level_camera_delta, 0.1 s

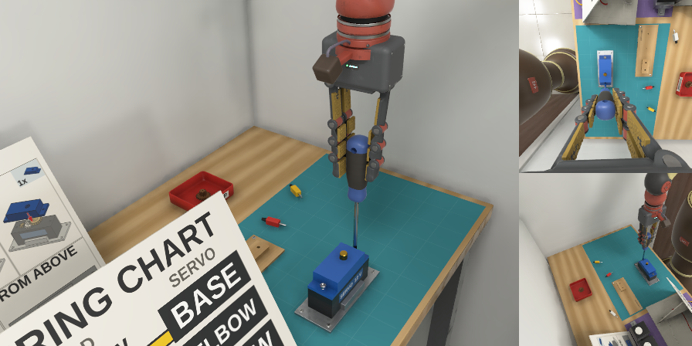R 117 396 620, 1 100 -1, -80 2 60, 31. Camera 613, -3 55 84, 100 5 0

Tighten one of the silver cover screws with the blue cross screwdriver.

R501502501502559500491
